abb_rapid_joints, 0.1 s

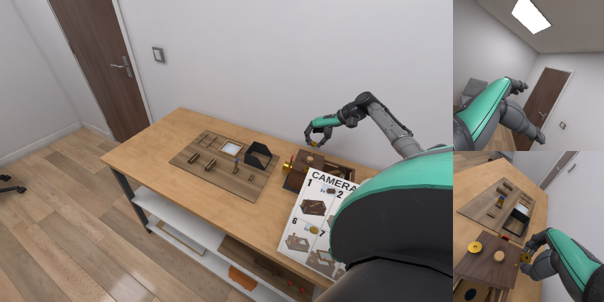R joints 21 61 4 47 87 -73 -67, 418 -644 189, -1 1 -100, 92 39 0, 18, tips 15 30 124, 24 64 125, 7 62 125, -10 43 56, -22 41 51. L joints 21 43 54 115 82 -73 47, 381 459 682, 69 -71 -15, -69 -58 -44, 96, tips 15 12 123, 21 -106 124, 4 -106 125, -13 -107 122, -28 -104 102. Torso joints 421. Base. Head -30 41. Camera 76 -42 669, 65 -37 -66, -50 -87 0
T_ROB_R: MoveAbsJ [20.6,61.2,3.9,47.0,86.5,-73.3,-66.7], vmax, fine, tool0;
T_ROB_R: g_MoveTo 18.0;
T_ROB_R: Set_thumb [15.3,29.9,124.2];
T_ROB_R: Set_index [23.7,63.8,124.7];
T_ROB_R: Set_middle [6.5,62.0,125.1];
T_ROB_R: Set_ring [-10.1,42.9,55.8];
T_ROB_R: Set_little [-22.0,41.5,51.0];
T_ROB_L: MoveAbsJ [21.3,43.3,53.8,115.2,81.6,-73.5,46.9], vmax, fine, tool0;
T_ROB_L: g_MoveTo 96.0;
T_ROB_L: Set_thumb [15.0,12.0,123.1];
T_ROB_L: Set_index [21.1,-105.6,124.2];
T_ROB_L: Set_middle [4.0,-106.2,125.3];
T_ROB_L: Set_ring [-12.6,-106.9,121.5];
T_ROB_L: Set_little [-28.1,-104.4,102.2];
Set_torso [421.1];
Set_base [0.0,0.0,0.0];
Set_head [-29.8,41.1];

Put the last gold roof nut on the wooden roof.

T_ROB_R: MoveAbsJ [25.4,60.1,1.5,41.2,85.3,-74.2,-71.6], vmax, fine, tool0;
T_ROB_R: g_MoveTo 3.6;
T_ROB_R: Set_thumb [15.3,39.9,121.7];
T_ROB_R: Set_index [22.9,59.7,123.7];
T_ROB_R: Set_middle [6.2,55.1,122.3];
T_ROB_R: Set_ring [-10.6,42.4,56.1];
T_ROB_R: Set_little [-21.7,41.5,51.1];
T_ROB_L: MoveAbsJ [21.3,43.3,53.9,115.2,81.6,-73.5,46.9], vmax, fine, tool0;
Set_base [-0.1,-0.1,0.0];
Set_head [-29.6,41.0];
